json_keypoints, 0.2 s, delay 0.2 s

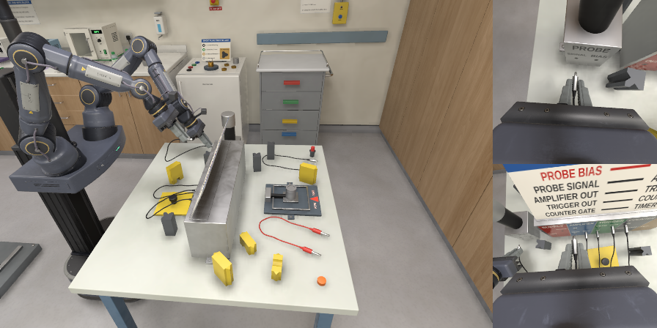R 589 -126 1060, 55 0 -84, 0 -100 0, 10. L 613 120 884, 54 0 -84, 0 -100 0, 11. Base. Camera 936 -1037 1574, -10 82 -57, 99 10 -4
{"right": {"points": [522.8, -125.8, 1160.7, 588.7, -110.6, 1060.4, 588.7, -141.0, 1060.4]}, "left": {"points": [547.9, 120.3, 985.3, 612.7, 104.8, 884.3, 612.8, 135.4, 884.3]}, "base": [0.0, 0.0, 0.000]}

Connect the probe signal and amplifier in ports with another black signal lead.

{"right": {"points": [522.7, -125.7, 1160.7, 588.6, -115.7, 1060.4, 588.6, -135.7, 1060.4]}, "left": {"points": [560.0, 119.8, 976.3, 625.1, 109.6, 875.4, 625.1, 129.9, 875.4]}}
